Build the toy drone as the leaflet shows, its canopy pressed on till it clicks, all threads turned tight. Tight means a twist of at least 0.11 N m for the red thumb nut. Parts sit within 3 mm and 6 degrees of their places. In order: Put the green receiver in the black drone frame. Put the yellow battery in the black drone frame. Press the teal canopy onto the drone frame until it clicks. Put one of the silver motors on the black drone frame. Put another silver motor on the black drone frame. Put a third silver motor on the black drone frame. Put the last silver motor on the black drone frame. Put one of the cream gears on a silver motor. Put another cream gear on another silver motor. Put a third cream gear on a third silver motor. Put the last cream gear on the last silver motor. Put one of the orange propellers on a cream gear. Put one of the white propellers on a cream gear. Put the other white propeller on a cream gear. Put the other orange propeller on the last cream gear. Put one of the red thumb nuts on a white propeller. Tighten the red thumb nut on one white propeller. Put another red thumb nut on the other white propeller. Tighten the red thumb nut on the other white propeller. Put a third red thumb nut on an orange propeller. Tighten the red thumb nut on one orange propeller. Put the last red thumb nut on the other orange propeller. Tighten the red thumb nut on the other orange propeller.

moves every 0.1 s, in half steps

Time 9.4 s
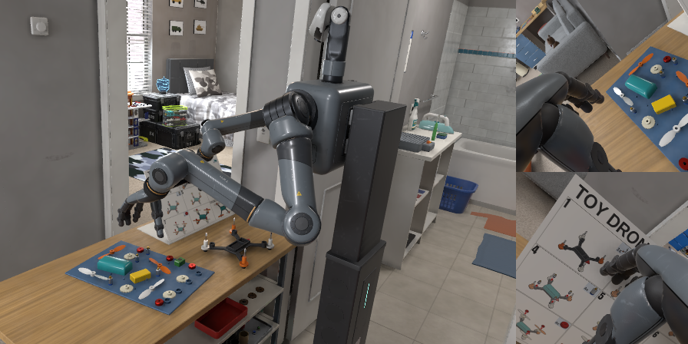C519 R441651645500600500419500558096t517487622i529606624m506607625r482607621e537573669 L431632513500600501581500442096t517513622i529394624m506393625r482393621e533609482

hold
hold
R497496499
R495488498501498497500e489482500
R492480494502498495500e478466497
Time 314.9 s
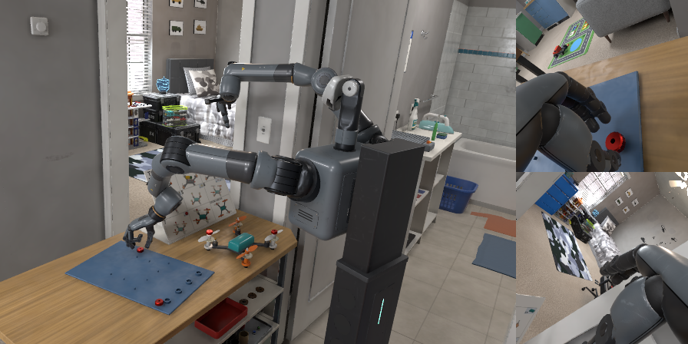C519 R469587679511590542470463588096t517487622i529606623m506607625r482607621e559538623 L407697594500600500600500507034t516479624i526428625m506428625r487459567e449587533

L503516508
L502516503
L502516499
L499512498
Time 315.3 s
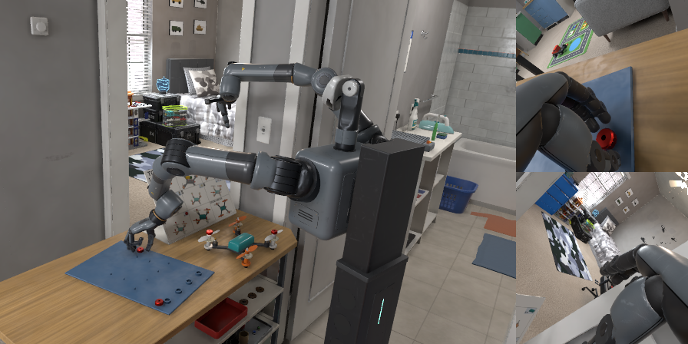C519 R469587679511590542470463588096t517487622i529606623m506607625r482607621e559538623 L407700595500600500600500507034t516479624i526428625m506428625r487459567e449589535

L500506500
L500502500
hold
Lt501500500
hold
L500502500498500501500t501496500i500505500m500503500
Lt500494500i499507500m500505500
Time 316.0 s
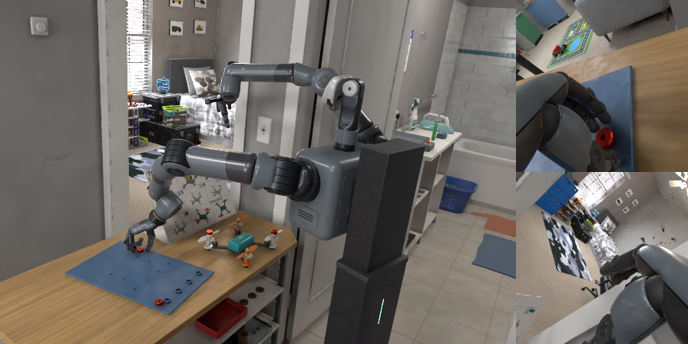C519 R469587679511590542470463588096t517487622i529606623m506607625r482607621e559538623 L407701595500600500600500507031t517478624i526430625m506430625r487459567e449589536

Lt500494500i499507500m500506500
Lt500494500i499507500m500506500
Lt500494500i499507500m500506500
Lt500494499i499507499m500506499
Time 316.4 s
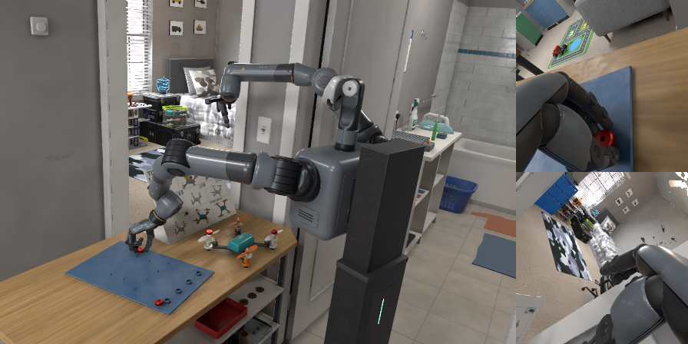C519 R469587679511590542470463588096t517487622i529606623m506607625r482607621e559538623 L407700595500600500600500507019t516473624i525438626m506437625r487459567e449589536

Lt501497499i500503499m500501499
Lt501493498i500504499m500502499r500500499
Lt501488497i500505498m500503498r500500497
Lt501486497i499506498m500505498
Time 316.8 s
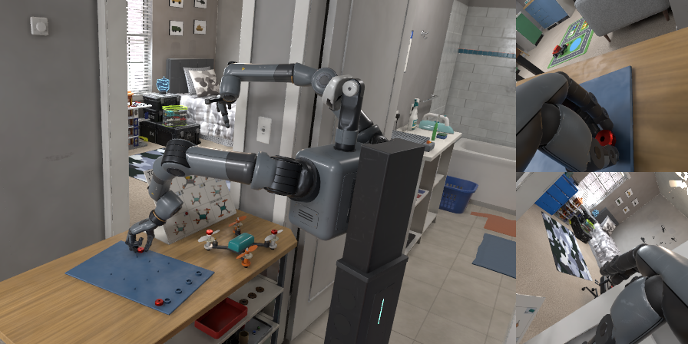C519 R469587679511590542470463588096t517487622i529606623m506607625r482607621e559538623 L407701595500600500600500507018t516472624i525439625m506437624r487459565e449589536

L500500500i499507498r500500497
L502486499r500500497
L504468500500498500500r500500497
L519448497500488500500r500500497
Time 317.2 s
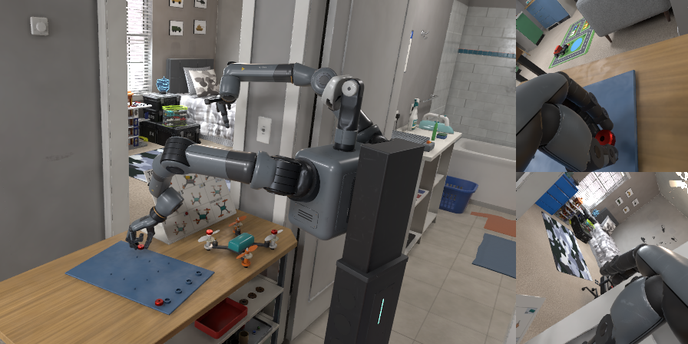C519 R469587679511590542470463588096t517487622i529606623m506607625r482607621e559538623 L407697595500600500600500507017t516472624i525439625m506437624r487459562e449587534

L539440494500474500500
L560442493502450499500t502488497r500499497
L576450493502428499500e506478525
L581460494502420499500
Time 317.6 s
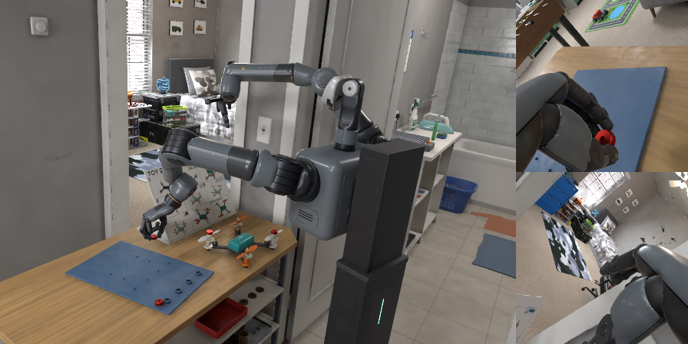C519 R469587679511590542470463588096t517487622i529606623m506607625r482607621e559538623 L422684593499600501587500549017t516472624i525439625m506437624r487459558e450581535

L580470492501418497500r500499498
L579478490501418497500
L576480490501418497500
L577482491501418497500
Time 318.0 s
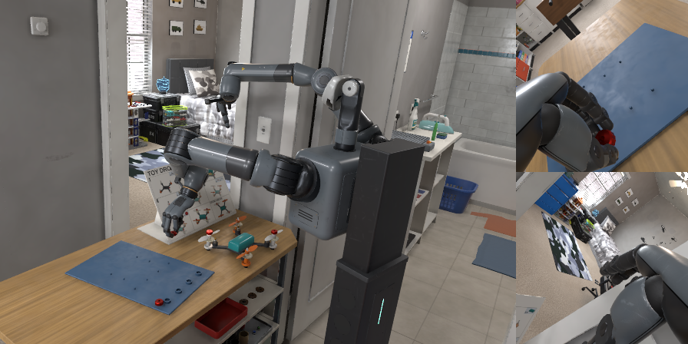C519 R469587679511590542470463588096t517487622i529606623m506607625r482607621e559538623 L438678591500600500543500590017t516472624i525439625m506437624r486458556e450582540

L576484493501416497500
L575488491501416497500e500512507
L575490491501418497500
L575490491502418499500
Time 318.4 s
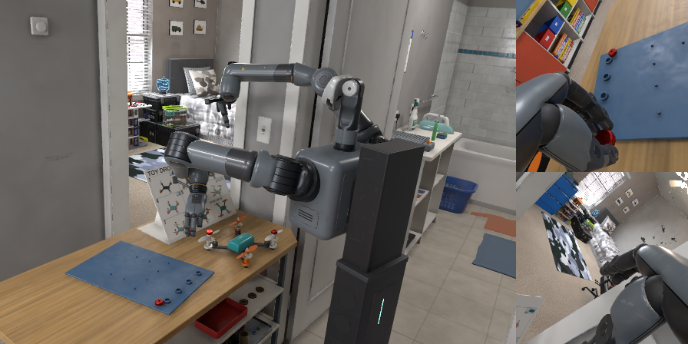C519 R469587679511590542470463588096t517487622i529606623m506607625r482607621e559538623 L455675589499600500482500598017t516472624i525439625m506437624r486458556e450585541

L574492489503416498500
L575492491502418496500
L574494489502418496500
L574496489502416496500e496496446
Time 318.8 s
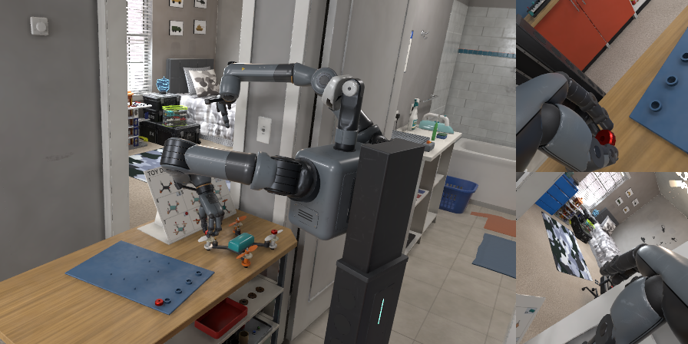C519 R469587679511590542470463588096t517487622i529606623m506607625r482607621e559538623 L471673587499600500428499570017t516472624i525439625m506437624r486458556e449587533

L576496490502416496500e499496442
L576496490503418498500e502496435
L576498490503418498500
L576502490502416496500
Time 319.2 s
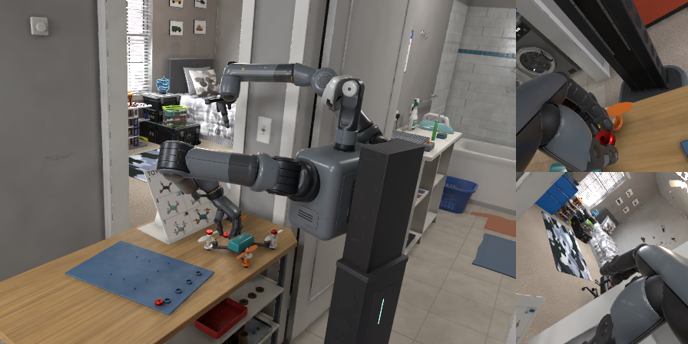C519 R469587679511590542470463588096t517487622i529606623m506607625r482607621e559538623 L488672585499600500401499515017t516472624i525439625m506437624r486458556e449586519

L578506489502418496500
L578512489503424498500
L573518492503434498500
L549524495503460498500
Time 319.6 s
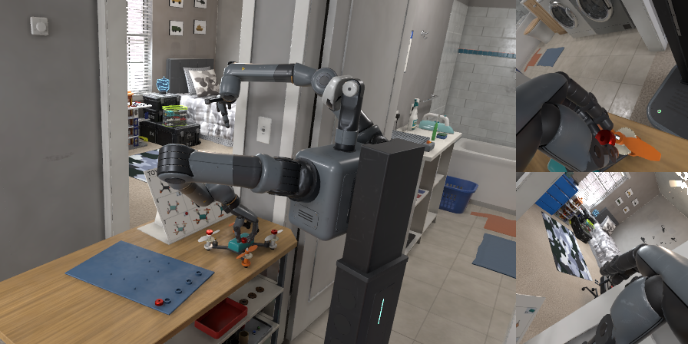C519 R469587679511590542470463588096t517487622i529606623m506607625r482607621e559538623 L504675583499600499407499464017t516472624i525439625m506437624r486458556e451585508

L524528497
L509520499501496497500
hold
hold
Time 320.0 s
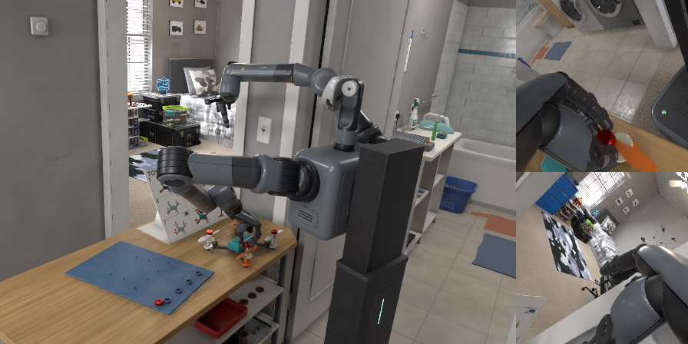C519 R469587679511590542470463588096t517487622i529606623m506607625r482607621e559538623 L505678583500600500408500460017t516472624i525439625m506437624r486458556e451587508

hold
L504504502501502502500
L506508506
L504508507
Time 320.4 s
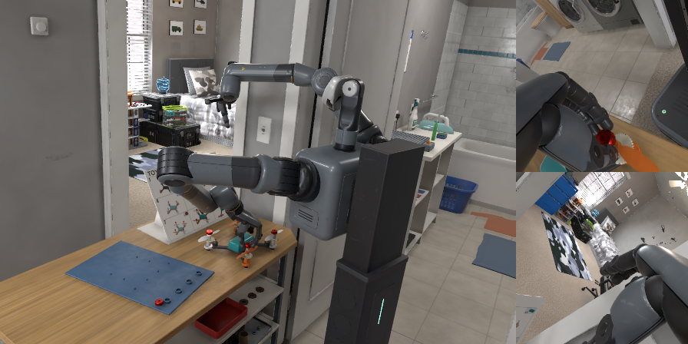C519 R469587679511590542470463588096t517487622i529606623m506607625r482607621e559538623 L506679583500600500408500461017t516472624i525439625m506437624r486458556e451587509

L502508506
L503508505
L502508503
L499506503
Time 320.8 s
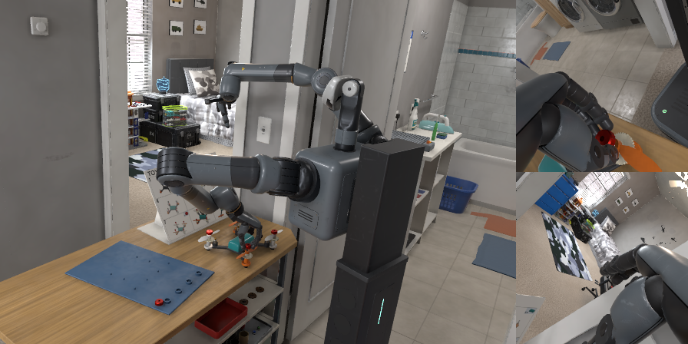C519 R469587679511590542470463588096t517487622i529606623m506607625r482607621e559538623 L506681584500600500408500461017t516472624i525439625m506438624r486458556e450588511

L497506502
L497506499
L498506497
L501504497t501489497m500503499
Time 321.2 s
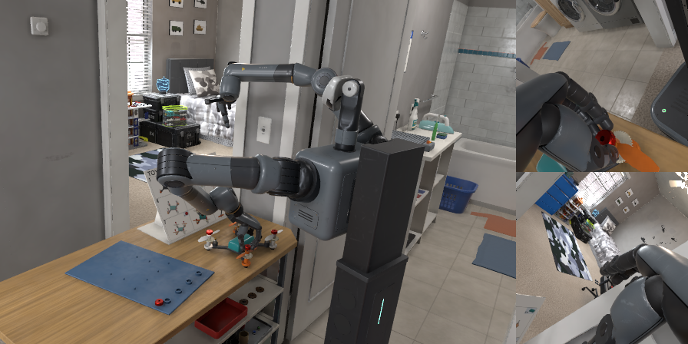C519 R469587679511590542470463588096t517487622i529606623m506607625r482607621e559538623 L506682584500600500408500461017t517472624i525439625m506437624r486458556e450589511

L503502498
L504502500i500506498
L506502501
L503504501t501487497
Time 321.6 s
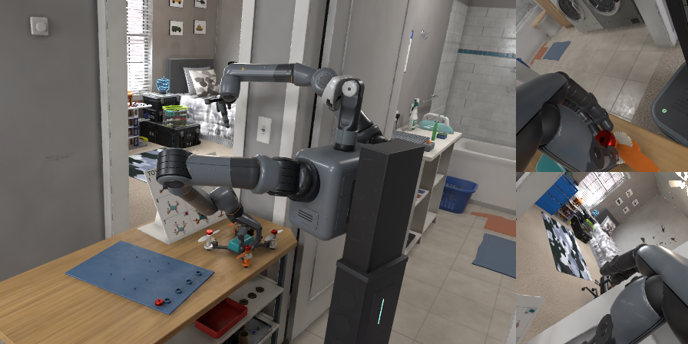C519 R469587679511590542470463588096t517487622i529606623m506607625r482607621e559538623 L506682584500600500408500461017t516473624i525440625m506438624r486458556e450589511

L500506500
L500506500
hold
hold
L497506502500524500500
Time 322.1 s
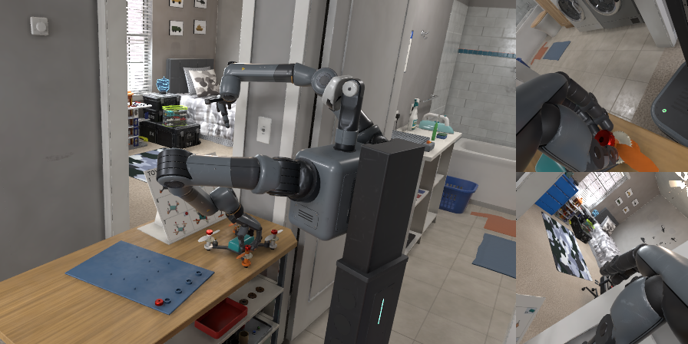C519 R469587679511590542470463588096t517487622i529606623m506607625r482607621e559538623 L506682584500600501407500463017t516473624i525440625m506438624r486458556e450589511

L494506502498550501500e493508545
L494506502497576502500
L497506502497598502500
L497506502497608502500
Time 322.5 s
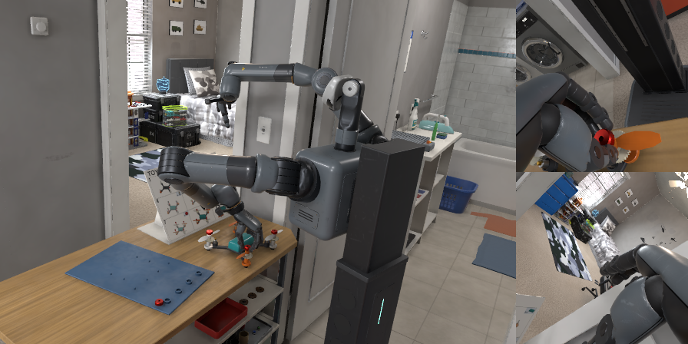C519 R469587679511590542470463588096t517487622i529606623m506607625r482607621e559538623 L505682583500600501403500524017t516472624i525439625m506437624r486458556e448591524

L497504502497610502500
L499504503497610502500
L499504503497612502500e521496605
L499504503498612504500
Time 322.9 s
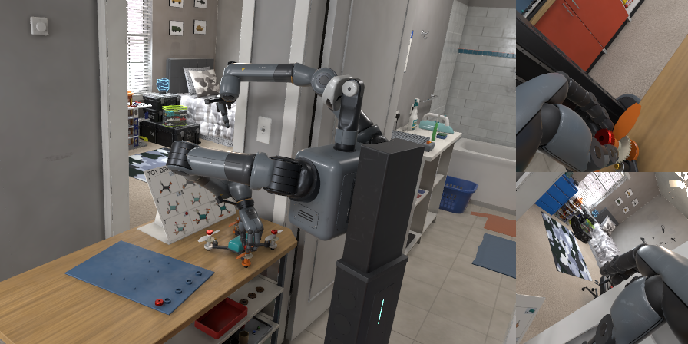C519 R469587679511590542470463588096t517487622i529606623m506607625r482607621e559538623 L504683583501600500453500589017t517472624i525439625m506437624r486458556e451593546

L501504502498610504500
L501502502498610504500
L503502501498610504500
L503502501497610502500
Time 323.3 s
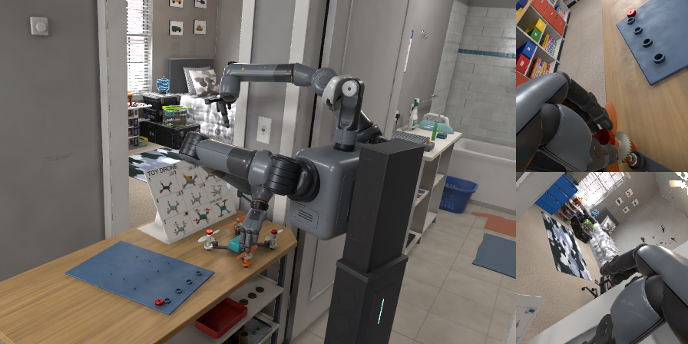C519 R469587679511590542470463588096t517487622i529606623m506607625r482607621e559538623 L504683584500600500534499594017t517472624i525439625m506437624r486458556e457590562

L503502501497610502500
L503502498498612504500
L503502498499612503500e532460536
L502502496498610504500
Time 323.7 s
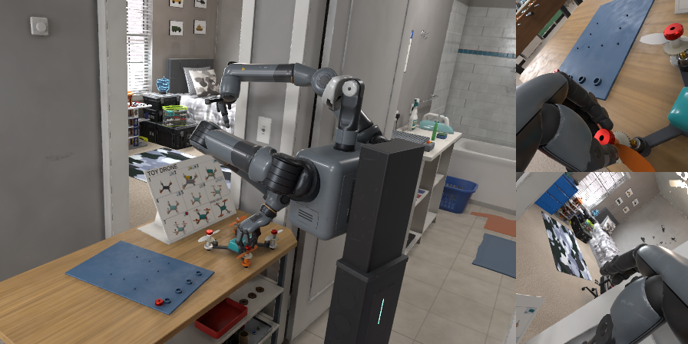C519 R469587679511590542470463588096t517487622i529606623m506607625r482607621e559538623 L504683584500600501593499538017t517472624i525439625m506437624r486458556e464582571

L502502496498610504500
L501502494498610504500t500488497i499508498m500504499
L501500494498606504500
L500500493497588502500
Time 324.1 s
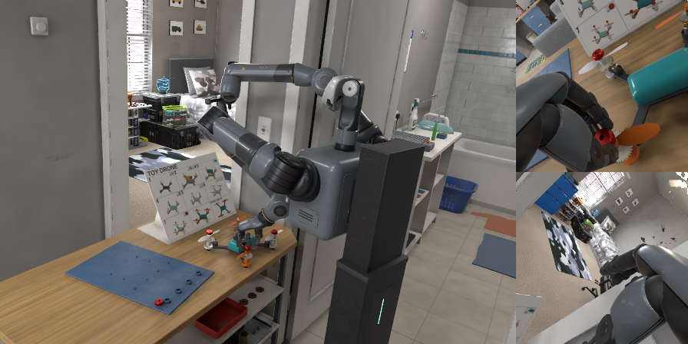C519 R469587679511590542470463588096t517487622i529606623m506607625r482607621e559538623 L504683584500600500595500468017t517471624i525438625m506437625r486458556e469572574

L498502494498564501500
L497500495498534501500
L498500497
L499502498500502500500
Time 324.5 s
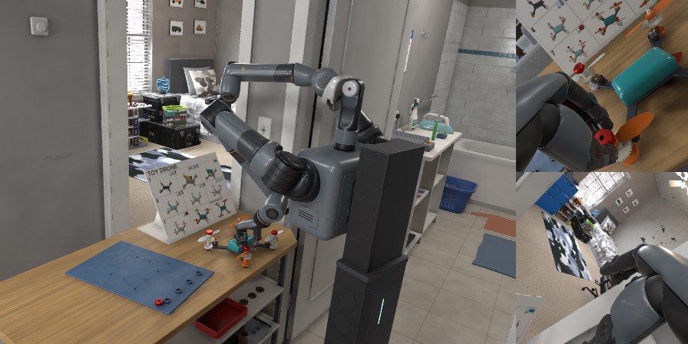C519 R469587679511590542470463588096t517487622i529606623m506607625r482607621e559538623 L504683583500600500581500441017t517471624i525438626m506437625r486458556e471566573

hold
hold
L499502498500496500500t500492498i500506498m500504499
L500502500500492500500t500497499i500502499m500501499
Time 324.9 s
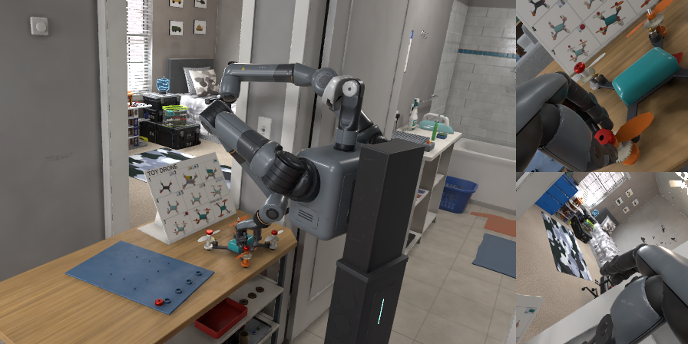C519 R469587679511590542470463588096t517487622i529606623m506607625r482607621e559538623 L504683583500600500582500443017t516471624i525438625m506436625r486458556e471566573

L502500499500480500500t500501500i500499500m500499500
L502500499500468500500t500501500i500499500m500499500
L502502499502458499500t501502500i500498500m500499500
L500502500502448499500t500503500i500498500m500498500
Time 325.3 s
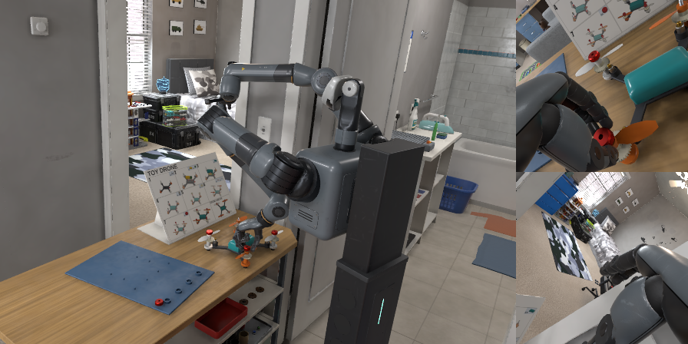C519 R469587679511590542470463588096t517487622i529606623m506607625r482607621e559538623 L504683583500600500594500467022t517473623i525436626m506434625r486458556e469571573

L498500501502426499500t500506500i501494500m500495500r500501502
L498500501502406499500i501490499m500493499r500501505
L498500501501398497500t500503500i501493499m500496499r500501505e479544489
L498500501501396497500i500497499r500501506
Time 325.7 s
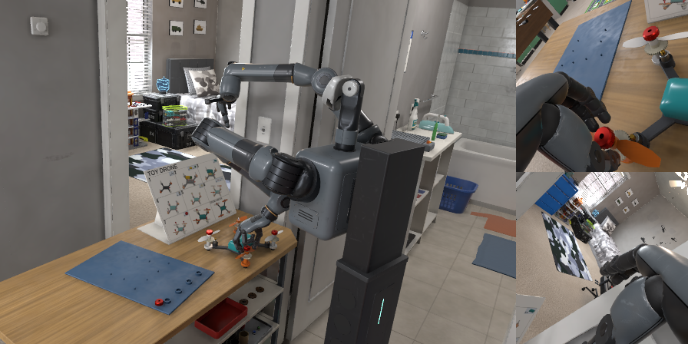C519 R469587679511590542470463588096t517487622i529606623m506607625r482607621e559538623 L504683583500600500593500537034t516478623i526427625m506428624r487459561e466580572

L498500501501396497500i500501500r500501505
L500500500503396498500r500501504
L500500500503396498500
L499500498501396497500r500500501
